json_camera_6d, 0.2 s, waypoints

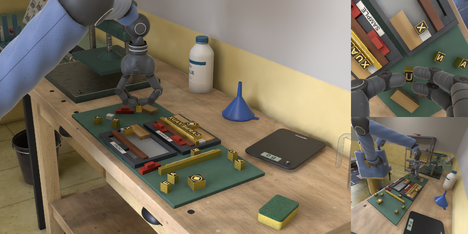R -121 -43 1689, -2 91 42, -100 -5 8, 11, tips 0 -18 159, 15 15 160, -15 15 160. Base. Camera 1626, 1 -91 -42
{"arm": {"position": [-0.121, -0.043, 1.689], "rotation": [-0.097, 0.413, -0.906, -0.995, -0.054, 0.082], "gripper": 0.011, "thumb": [0.000, -0.018, 0.159], "index": [0.015, 0.015, 0.160], "middle": [-0.015, 0.015, 0.160]}, "base": [0.000, 0.000, 0.000]}

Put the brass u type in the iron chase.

{"arm": {"position": [-0.122, -0.037, 1.670], "rotation": [0.275, 0.402, -0.874, -0.961, 0.099, -0.257], "gripper": 0.000, "thumb": [0.000, -0.011, 0.155], "index": [0.015, 0.009, 0.157], "middle": [-0.015, 0.009, 0.157]}, "base": [0.000, 0.000, 0.000]}
